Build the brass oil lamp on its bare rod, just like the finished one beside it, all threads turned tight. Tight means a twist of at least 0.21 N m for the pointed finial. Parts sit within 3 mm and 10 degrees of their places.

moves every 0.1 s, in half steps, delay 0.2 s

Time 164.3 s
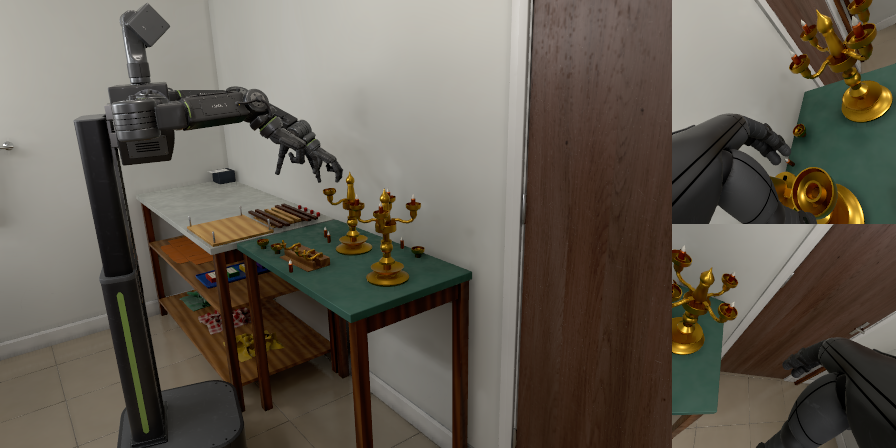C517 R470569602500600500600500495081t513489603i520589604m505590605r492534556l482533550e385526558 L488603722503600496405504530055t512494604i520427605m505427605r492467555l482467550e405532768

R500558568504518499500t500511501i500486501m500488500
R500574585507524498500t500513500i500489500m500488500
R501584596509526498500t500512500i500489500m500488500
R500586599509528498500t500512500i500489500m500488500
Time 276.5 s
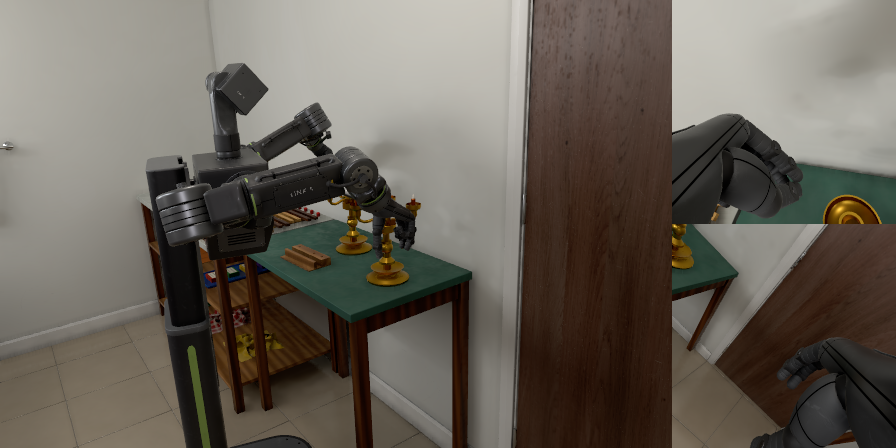C517 R523592500500600500579500561055t513505605i520573606m505573605r492534555l483533550e435559466 L493600764530595490472499404000t513469604i520458605m505456605r492466553l482467548e480545674

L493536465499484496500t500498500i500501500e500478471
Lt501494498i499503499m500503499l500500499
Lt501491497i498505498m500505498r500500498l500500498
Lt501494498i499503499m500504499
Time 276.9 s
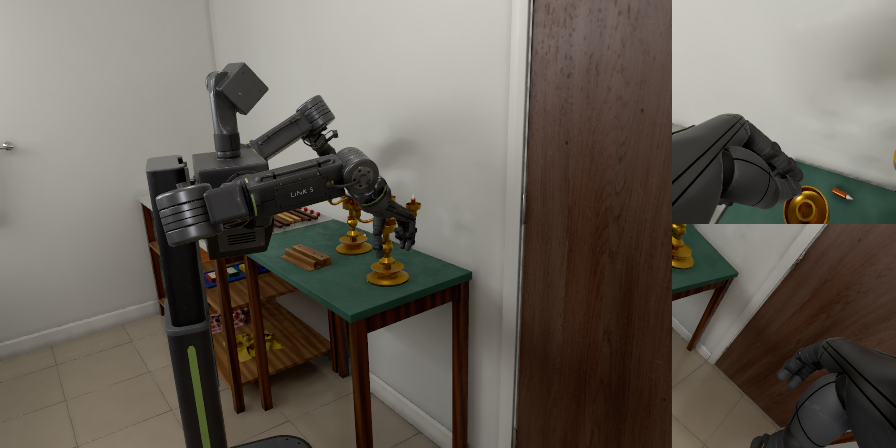C517 R523592500500600500579500561055t513505605i520573606m505573605r492534555l483533550e435559466 L496600754534594496486500401000t512466605i520458606m505458605r492467555l482467550e482539663

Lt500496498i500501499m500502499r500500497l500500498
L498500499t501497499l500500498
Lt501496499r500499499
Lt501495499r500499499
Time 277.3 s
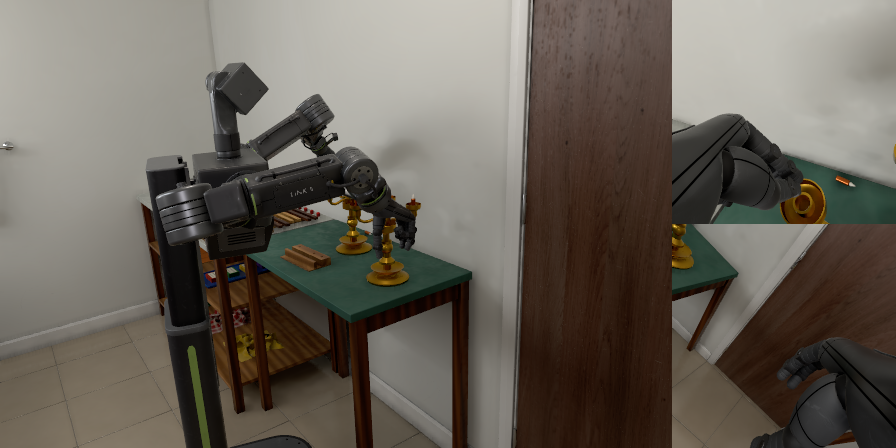C517 R523592500500600500579500561055t513505605i520573606m505573605r492534555l483533550e435559466 L496602754534594495487500401000t512466604i520460605m506459605r492467553l482467548e482539663

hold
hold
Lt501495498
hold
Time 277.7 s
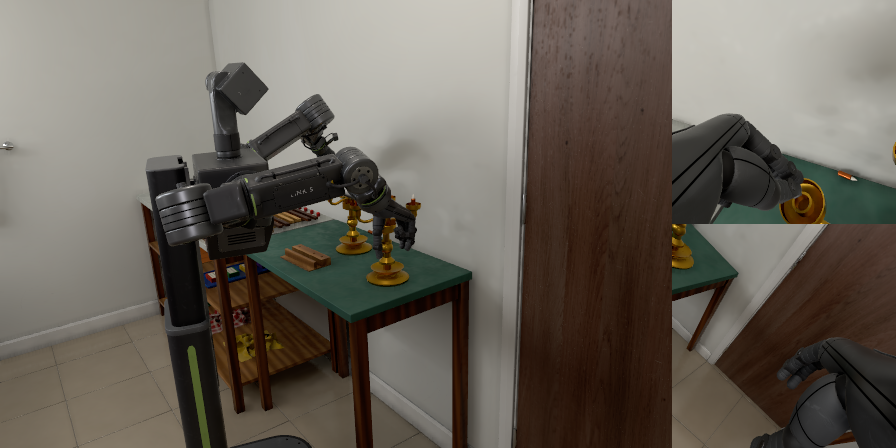C517 R523592500500600500579500561055t513505605i520573606m505573605r492534555l483533550e435559466 L496602754534594495487500401000t512467605i519461605m506459605r492466551l482467547e482539663

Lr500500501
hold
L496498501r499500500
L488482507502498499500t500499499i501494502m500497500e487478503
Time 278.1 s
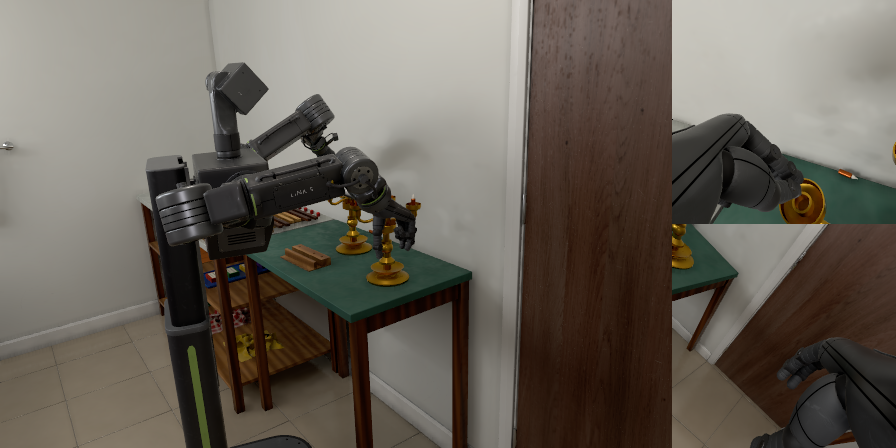C517 R523592500500600500579500561055t513505605i520573606m505573605r492534555l483533550e435559466 L496602754534594495486500401000t512467604i519461605m506459605r492466552l482467547e482539663

L475460514504494499500t500509500i502486502m501488501r500500502l500500501e470454504
L463432523508490500500t500516500i501480501m501481501e455434504
L449412528512486501500t500517500i500483500m500482500r500500503l500500501e444424501
L444400532515484500500t500511500i499488499l500500501e449434496
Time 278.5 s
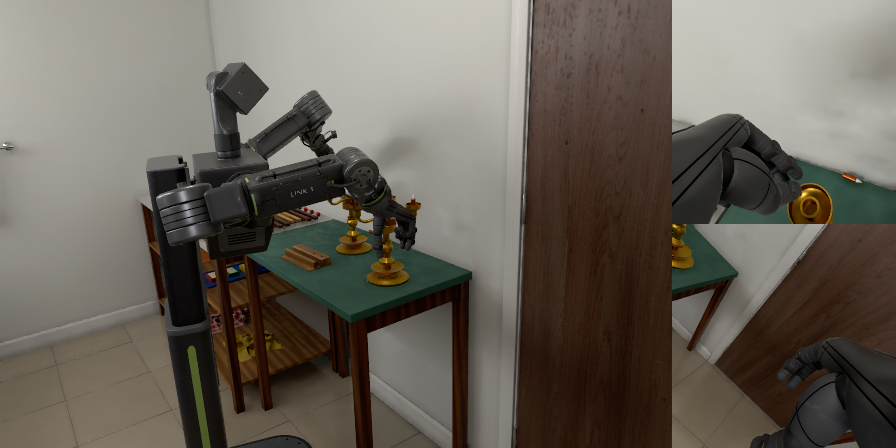C517 R523592500500600500579500561055t513505605i520573606m505573605r492534555l483533550e435559466 L495600755535594497488501401000t512467604i520456606m506455605r491466552l482467547e480536664

L441394536515484500500l500500501e461450491
L441392536515482500500r500500501l500500501e474468491
L440392538514482502500l501500501e481478493
L441390536516482502500
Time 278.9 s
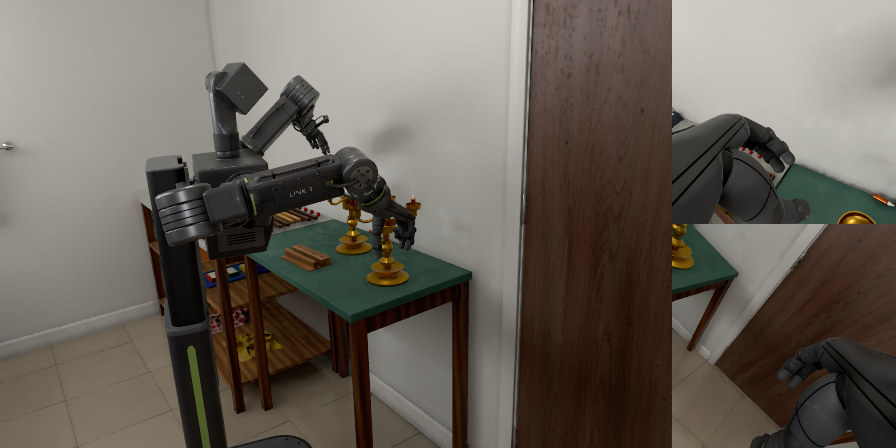C517 R523592500500600500579500561055t513505605i520573606m505573605r492534555l483533550e435559466 L485582761534594508497509400034t512484604i520438606m506438605r491466555l482467548e472525663

L438390537516482502500
L439390535516484500500l500500501
L440392538516484500500
L441392536516484502500
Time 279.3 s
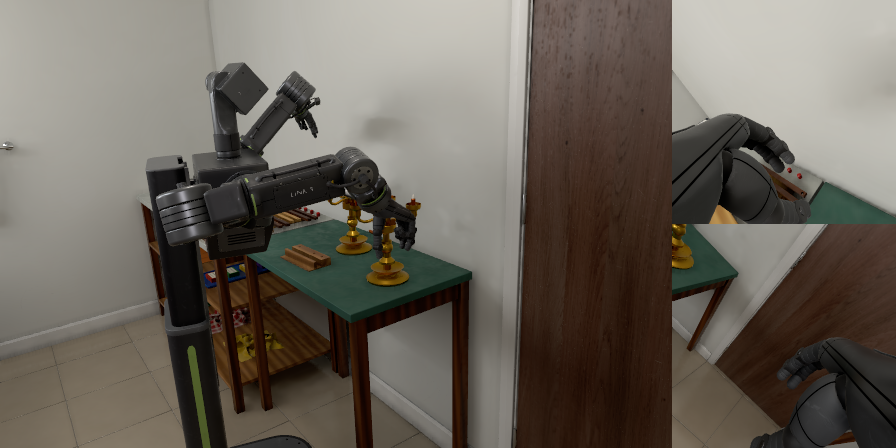C517 R523592500500600500579500561055t513505605i520573606m505573605r492534555l483533550e435559466 L476564767532593519507518402034t512484604i520437605m506437605r492466556l482467549e469521662

L440392538516482502500
L441394536514482502500
L443396534514484502500
L448410529514486504500
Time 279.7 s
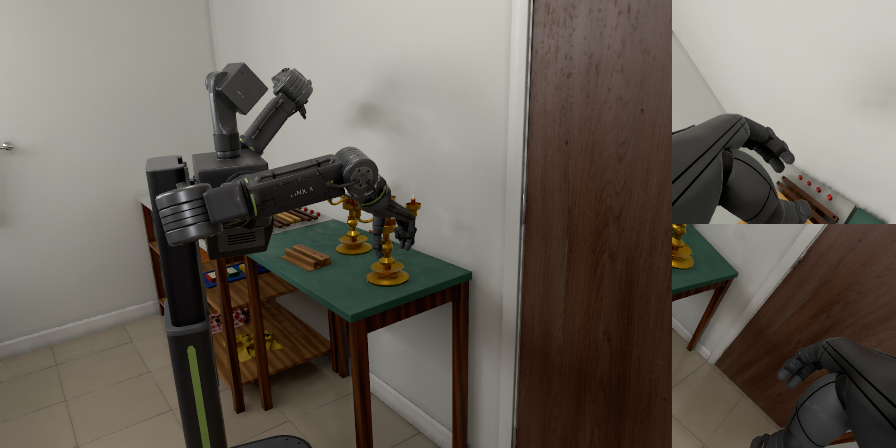C517 R523592500500600500579500561055t513505605i520573606m505573605r492534555l483533550e435559466 L466546773529591530516526405034t512484604i520437605m506437605r492466556l482467550e467520665

L458426526512488503500
L472452517
hold
L493490504
